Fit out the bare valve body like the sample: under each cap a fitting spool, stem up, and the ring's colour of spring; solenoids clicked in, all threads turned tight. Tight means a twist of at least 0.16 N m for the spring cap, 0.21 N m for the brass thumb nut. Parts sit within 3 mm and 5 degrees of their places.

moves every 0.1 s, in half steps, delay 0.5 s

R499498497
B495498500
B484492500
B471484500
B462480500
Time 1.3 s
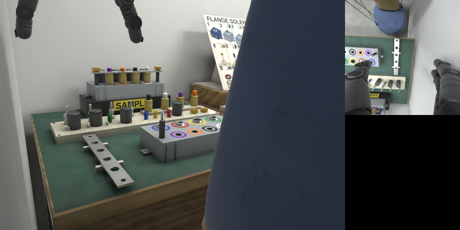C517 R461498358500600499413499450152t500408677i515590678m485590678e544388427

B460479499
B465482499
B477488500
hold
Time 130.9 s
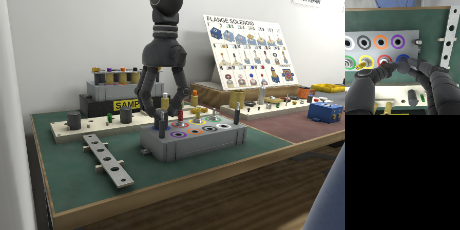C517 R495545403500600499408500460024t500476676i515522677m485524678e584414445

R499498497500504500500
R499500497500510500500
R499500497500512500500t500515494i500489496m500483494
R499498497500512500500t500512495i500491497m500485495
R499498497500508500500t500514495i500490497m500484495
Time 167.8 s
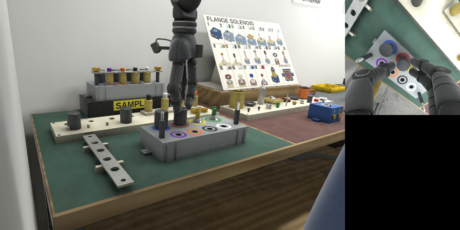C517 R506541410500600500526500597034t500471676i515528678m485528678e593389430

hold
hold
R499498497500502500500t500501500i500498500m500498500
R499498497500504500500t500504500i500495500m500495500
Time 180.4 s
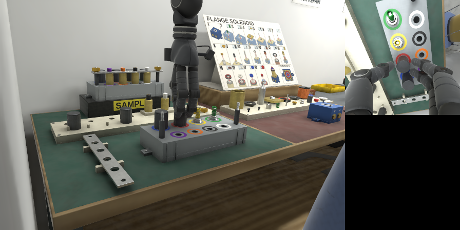C517 R507545411499600499522499402040t500468676i515531678m485530678e598408446

R418488541500430500500e442486472
R407494544502422501500e431490469
R406498544502420501500e425494466
R406506546502418501500e420500463
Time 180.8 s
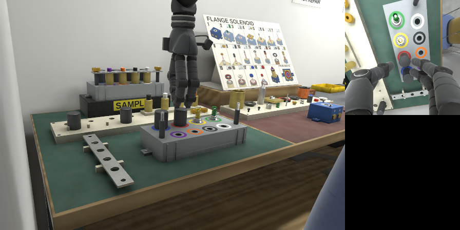C517 R504537412500600499528499404040t500468676i515531678m485530678e599405444

R406514546501416503500e417506464
R422526538501422503500
R443538527504432502500
R470538514504456502500
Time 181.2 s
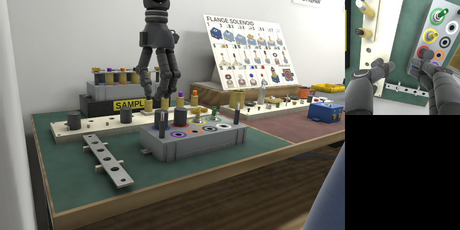C517 R486535422500600499573499431040t500468676i515531678m485530678e587401438

R490528502501480503500
R501514498
hold
hold
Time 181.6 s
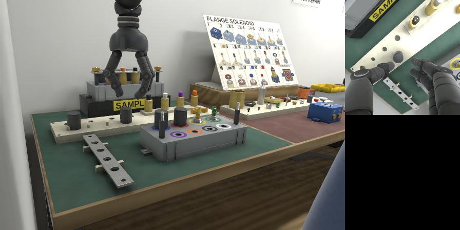C517 R468540432501600499599499485040t500468676i515531678m485530678e569402430

hold
hold
hold
R500514496
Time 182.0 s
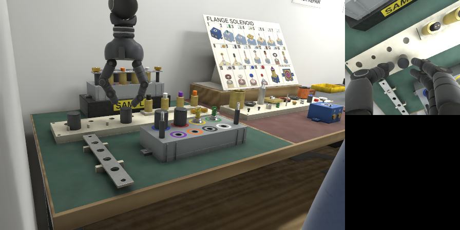C517 R466545433500600500600500500040t500468676i515531678m485530678e564405429

R500528496
R499530497
R499518497
R499506497
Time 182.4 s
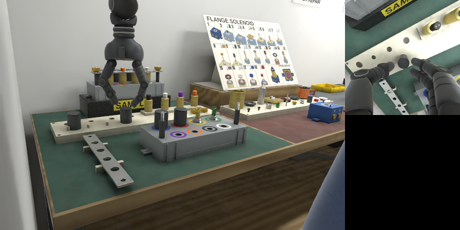C517 R466545433500600500600500500040t500468676i515531678m485530678e564405429

hold
hold
Rt500504500i500495500m500496500
R499500497m500495500
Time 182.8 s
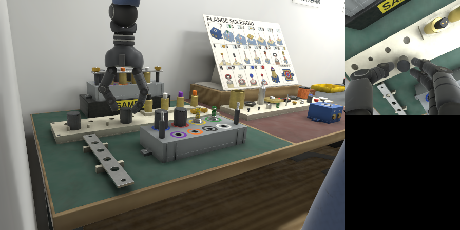C517 R466551433500600500600500500040t500468676i515531678m485530678e563408430

R501500498t500504500i500495500m500495500
Rt500504500i500494500m500495500
Rt500504500i500495500m500495500
Rt500504500i500494500m500495500
Rt500503499i500498499m500498499
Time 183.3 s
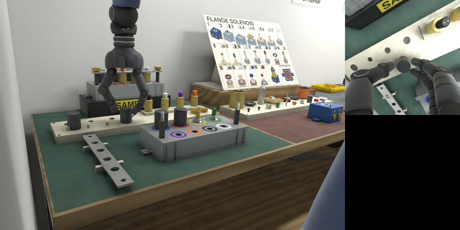C517 R466551433500600500600500500039t500469676i515530678m485530678e562408431

Rt500508497i500494498m500494498
Rt500514495i500490496m500491496
Rt500514495i500489496m500490496
Rt500514495i500488496m500489496
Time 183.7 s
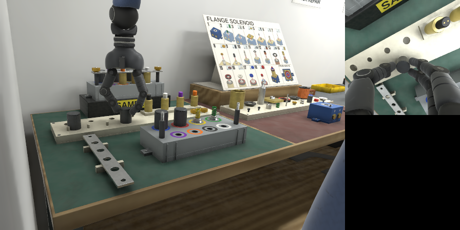C517 R466552433500600500600500500028t500473677i515524679m485524678e563409431

hold
Rm500490497
hold
hold
hold
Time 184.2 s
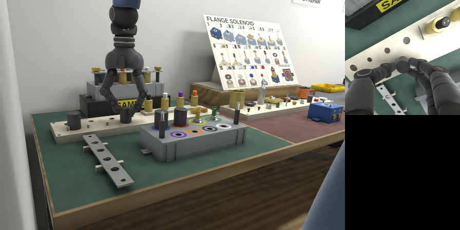C517 R466552433500600500600500500026t500475676i515523678m485523678e563409431

R500492496
R500474496500496500500
R502452496500486500500e506468480
R509424496500462500500
R521402490501438498500
R540396487501422498500
R559408481501414498500
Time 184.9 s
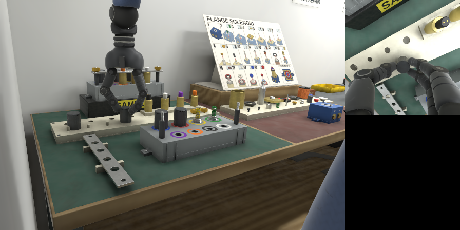C517 R466551433500600500600500500025t500475676i515523678m485523677e563408431

R580432476499412497500e567420453
R598456472499410497500e573428459
R606478469499412497500e575442469
R610492466499410497500e573450472
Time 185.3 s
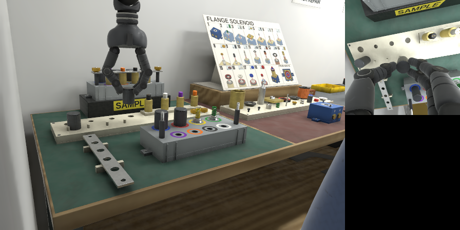C517 R469533432500600500594500535025t500475676i515523678m485523677e567395424

R610500466499410497500e568456472
R607502467499414497500
R592506471498428499500e569490511
R570514478498444499500e566520550
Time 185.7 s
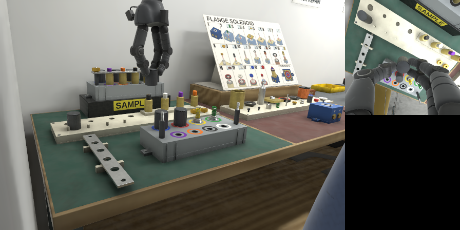C517 R488520426500600501550499587025t500475676i515523678m485523677e583376413

R542538488499466497500e537552577
R516560495e506574593
R500570496e491586596
R498568495e483576577
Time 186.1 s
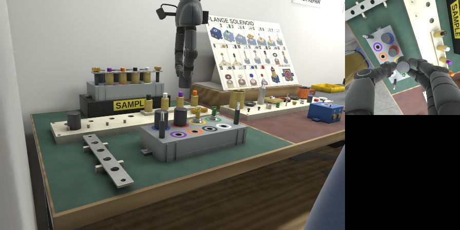C517 R512520419499600502486498599025t500475676i515523678m485523677e600365406

R500550496500500500500e483546541
R501528494
R501510494
hold
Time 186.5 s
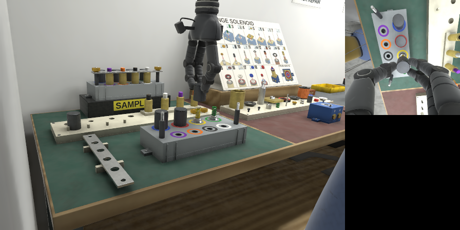C517 R520531417499600501466499594025t500475676i515523678m485523677e609375420

R498498499
hold
hold
hold
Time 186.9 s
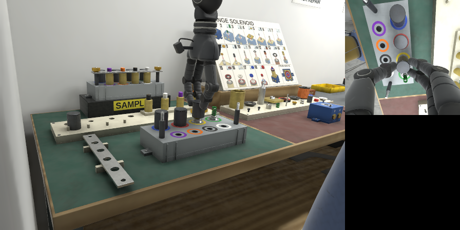C517 R520541417500600501466499594025t500475676i515523678m485523677e606386431

hold
R498502499
R498504499
R498506499499500502500
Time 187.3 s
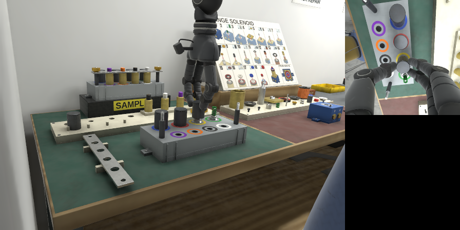C517 R520541417500600501466499594025t500475676i515523678m485523677e605386431

R498508499
R499508497
R499506497
R499502497
R499498497
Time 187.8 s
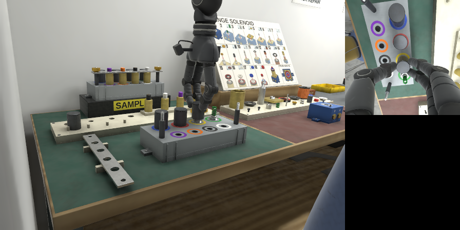C517 R520542417500600501466499594025t500475676i515523678m485523677e605386431

hold
hold
hold
hold
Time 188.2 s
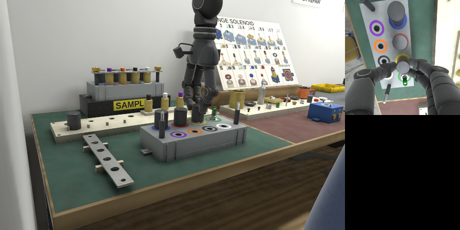C517 R520544417499600500466499594025t500475676i515523678m485523677e605388433

hold
R497498496500522500500
R497498496500546500500e509532530
R496498498502566501500e515546541
R495498497502582501500
R495498497500588500500
R495498497500592500500
R495498497502596501500e500520513
